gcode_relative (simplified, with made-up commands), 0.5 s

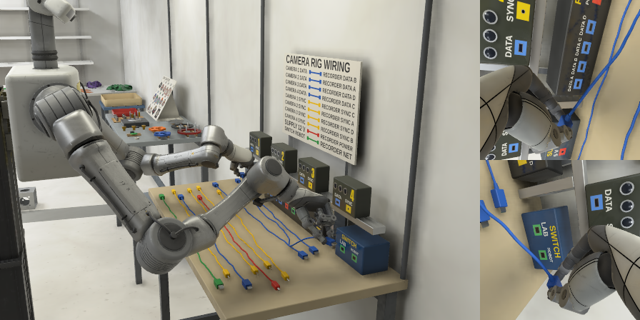R 699 -408 111, 20 -61 -76, 95 31 0, 3, tips 16 37 134, 17 64 135, 7 48 68, -11 47 60. L 706 220 107, 20 61 -76, -95 31 0, 3, tips 17 -38 134, 17 -65 135, 7 -49 68, -11 -46 60. Base. Camera 57 -1441 652, 35 90 -27, 93 -36 0

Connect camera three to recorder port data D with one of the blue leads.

T1 G91 G1 X-7.2 Y103.5 Z24.7 A0.1 B-0.3 C19.2 S0.0
T2 G91 G1 X-9.2 Y-47.3 Z11.6 A0.0 B-0.2 C-19.6 S0.0
